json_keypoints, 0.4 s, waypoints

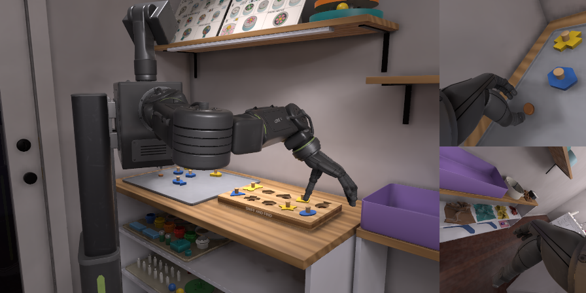R 401 -398 218, 0 1 -100, 85 -52 0, 81, tips 13 -10 103, 18 89 104, 3 90 105, -11 90 102, -24 88 86. L 201 744 61, 0 0 -100, 10 -99 0, 36, tips 13 -15 104, 20 -64 105, 6 -63 105, -8 -34 55, -18 -33 50. Base. Camera -88 -1034 480, 33 93 -18, 94 -33 -1
{"right": {"points": [401.2, -398.8, 338.4, 358.4, -371.9, 218.5, 444.2, -424.4, 218.3], "thumb": [12.6, -10.4, 103.3], "index": [17.7, 89.0, 104.3], "middle": [3.3, 89.6, 105.3], "ring": [-10.5, 89.9, 102.2], "little": [-23.7, 87.8, 85.8]}, "left": {"points": [201.1, 744.2, 181.0, 204.0, 716.4, 61.0, 198.1, 771.8, 60.9], "thumb": [12.8, -15.1, 104.5], "index": [19.8, -63.6, 104.9], "middle": [5.6, -63.2, 105.2], "ring": [-8.2, -34.1, 55.3], "little": [-17.8, -32.6, 49.9]}, "base": [0.0, 0.0, 0.000]}

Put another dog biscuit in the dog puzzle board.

{"right": {"points": [401.2, -399.1, 338.3, 358.5, -372.1, 218.4, 444.3, -424.6, 218.2]}, "left": {"points": [201.4, 743.4, 152.7, 204.5, 715.6, 32.7, 198.4, 770.9, 32.7], "thumb": [12.8, -15.0, 104.5], "index": [19.8, -63.7, 104.9], "middle": [5.6, -63.3, 105.3], "ring": [-8.2, -34.0, 55.0], "little": [-17.7, -32.7, 50.0]}, "base": [0.1, -0.1, 0.000]}
